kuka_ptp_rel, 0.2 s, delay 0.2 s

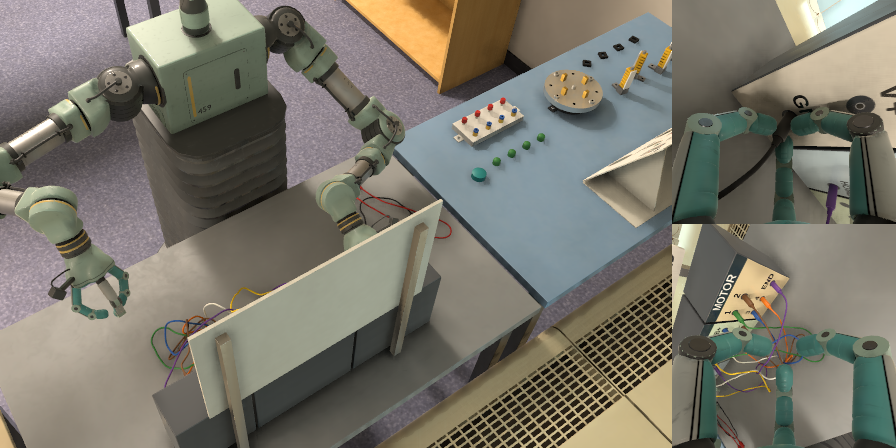R joints 68 82 -49 113 110 -92 -132, 491 -451 1089, 55 8 -83, -82 -13 -56, 27, tips 0 -21 132, 18 11 133, -18 11 132. L joints 48 27 -67 105 22 -89 -82, 646 117 908, 89 1 -46, 46 2 89, 15, tips 0 16 131, 14 -9 132, -12 -7 131. Torso joints 381. Base. Camera 1300 -537 2317, -49 37 -79, 57 82 3

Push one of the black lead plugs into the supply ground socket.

L: PTP_REL {A1 0.08, A2 2.17, A3 2.14, A4 8.41, A5 8.13, A6 -8.38, A7 -0.91}
L: GRIP(53.9)
L: SET_thumb({thumb_x 0.0, thumb_y 14.2, thumb_z 6.0})
L: SET_index({index_x 18.5, index_y -9.5, index_z 8.0})
L: SET_middle({middle_x -16.7, middle_y -9.5, middle_z 8.5})
